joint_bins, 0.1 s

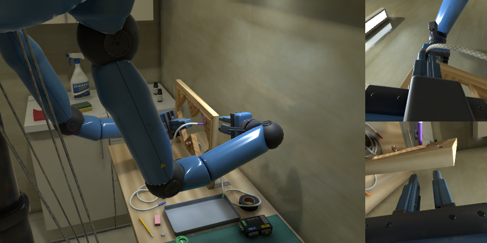R joints 23 12 94 75 -96 18, 552 -183 245, 35 90 -27, 15 23 96, 25. L joints -14 14 64 114 -89 164, 466 -92 246, -13 -91 40, -2 -40 -92, 4. Torso joints 790. Base. Camera -307 -720 731, 69 58 -43, 65 -76 2

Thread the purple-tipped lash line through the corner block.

127 127 128 129 131 128 68 128 129 127 128 128 128 0 128 128 128 128
